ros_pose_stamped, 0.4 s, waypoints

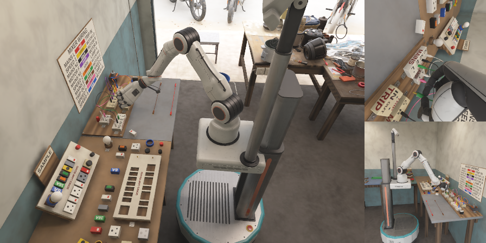R 699 -301 114, 79 -33 -52, 27 94 -18, 0, tips 25 55 154, 28 78 156, 9 64 89, -14 61 80, -31 59 73. Base. Camera 186 869 1132, 7 -70 -71, -100 -9 0
pose: {position: {x: 0.6987, y: -0.3010, z: 0.1141}, orientation: {x: 0.077, y: 0.868, z: -0.148, w: 0.468}}
gripper: {position: 0.0000}
thumb: {thumb_x: 0.0247, thumb_y: 0.0545, thumb_z: 0.1541}
index: {index_x: 0.0281, index_y: 0.0781, index_z: 0.1563}
middle: {middle_x: 0.0093, middle_y: 0.0636, middle_z: 0.0889}
ring: {ring_x: -0.0144, ring_y: 0.0610, ring_z: 0.0796}
little: {little_x: -0.0314, little_y: 0.0592, little_z: 0.0725}
base: {forward: 0.0000, left: 0.0000, turn_left: 0.000}

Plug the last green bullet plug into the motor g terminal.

pose: {position: {x: 0.7614, y: -0.3217, z: 0.1000}, orientation: {x: 0.243, y: 0.837, z: -0.239, w: 0.428}}
gripper: {position: 0.0003}
thumb: {thumb_x: 0.0262, thumb_y: 0.0671, thumb_z: 0.1476}
index: {index_x: 0.0284, index_y: 0.0660, index_z: 0.1493}
middle: {middle_x: 0.0093, middle_y: 0.0636, middle_z: 0.0897}
ring: {ring_x: -0.0148, ring_y: 0.0611, ring_z: 0.0792}
little: {little_x: -0.0308, little_y: 0.0591, little_z: 0.0727}
base: {forward: 0.0000, left: -0.0001, turn_left: 0.000}
